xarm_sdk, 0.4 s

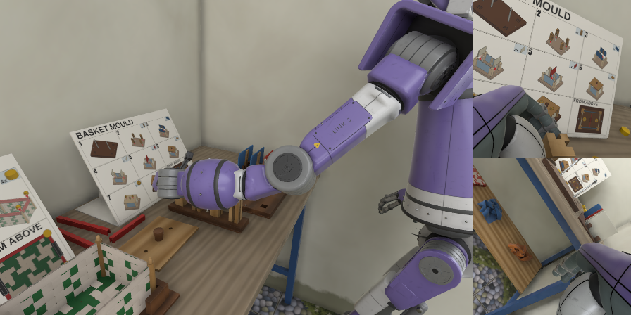R 96 -201 769, 31 -18 -93, 80 58 15, 96, tips 15 -12 123, 21 106 124, 4 106 125, -13 107 122. L 539 428 896, 34 -75 -56, -91 -41 0, 27, tips 15 -23 124, 24 -65 125, 6 -66 125, -10 -40 66. Base. Camera -193 823 1303, 71 -61 -36, -64 -77 4
right.set_servo_cartesian([96.0, -201.2, 768.9, 170.6, 19.0, 122.7])
right.set_gripper_position(850)
right.move_thumb(15.0, -12.1, 123.1)
right.move_index(21.1, 105.7, 124.2)
right.move_middle(4.0, 106.4, 125.3)
right.move_ring(-12.5, 106.7, 121.6)
left.set_servo_cartesian([538.8, 427.7, 895.6, 179.9, -55.8, -65.5])
left.set_gripper_position(242)
left.move_thumb(15.1, -23.2, 124.1)
left.move_index(23.6, -65.3, 124.8)
left.move_middle(6.3, -65.8, 124.9)
left.move_ring(-10.1, -40.0, 65.8)
base.move(0.0, 0.0, 0.0)

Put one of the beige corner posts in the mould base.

right.move_thumb(14.9, -12.0, 123.1)
right.move_index(21.1, 105.6, 124.3)
right.move_ring(-12.6, 106.7, 121.6)
left.set_servo_cartesian([538.8, 427.7, 903.6, 179.9, -55.8, -65.5])
left.set_gripper_position(91)
left.move_thumb(16.1, -42.2, 120.1)
left.move_index(22.1, -54.4, 122.5)
left.move_middle(6.0, -58.7, 122.4)
left.move_ring(-10.1, -40.4, 60.7)
base.move(-0.1, 0.2, 0.0)
